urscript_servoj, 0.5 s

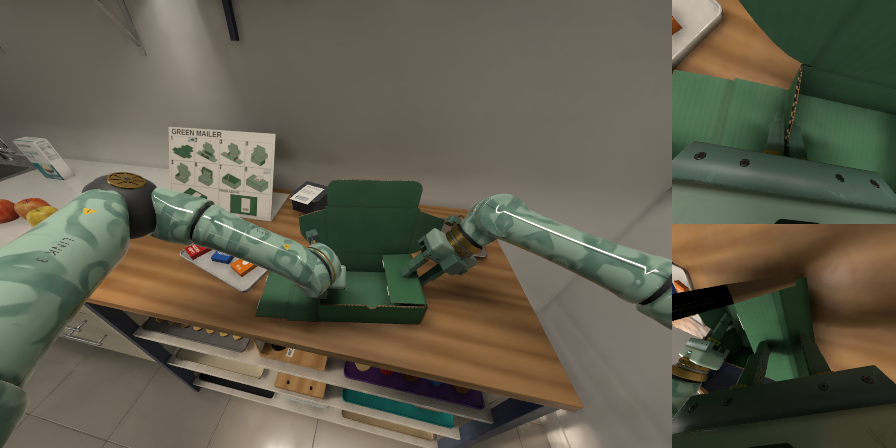R joints 81 38 -81 87 127 -81 57, 511 -106 78, -9 53 -84, 13 -84 -54, 44. L joints 97 26 -117 112 71 -86 133, 500 114 20, 52 8 -85, 14 -99 0, 3. Torso joints 337. Base. Head 11 39. Camera 149 16 504, 77 14 -63, 18 -98 0
servoj([1.4144, 0.6658, -1.4182, 1.5244, 2.2232, -1.4191, 1.0034]) # right
rq_move(153) # right
servoj([1.6927, 0.4559, -2.0407, 1.9470, 1.2458, -1.4926, 2.3187]) # left
rq_move(249) # left
set_torso([0.337])
set_base([0.000, 0.000, 0.0000])
set_head([0.1833, 0.6798])

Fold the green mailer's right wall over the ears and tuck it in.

servoj([1.5586, 0.5782, -1.6024, 1.6355, 1.9215, -1.4304, 1.3159]) # right
rq_move(146) # right
servoj([1.6865, 0.4551, -2.0457, 1.9453, 1.2356, -1.4887, 2.3172]) # left
rq_move(255) # left
set_torso([0.334])
set_base([0.000, 0.000, -0.0001])
set_head([0.1804, 0.6798])
